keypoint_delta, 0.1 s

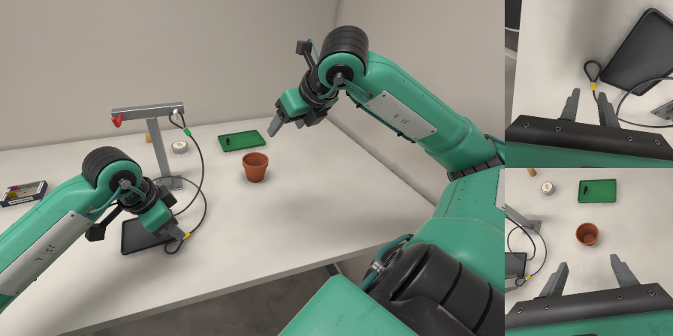R 79 261 509, -30 82 49, 86 0 51, 70. L -174 440 359, 26 94 21, -60 -1 80, 30. Base. Head -42 37. Camera 499, 0 60 80, 100 0 0

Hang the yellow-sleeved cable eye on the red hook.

R500500500 L502506502500500496496500505
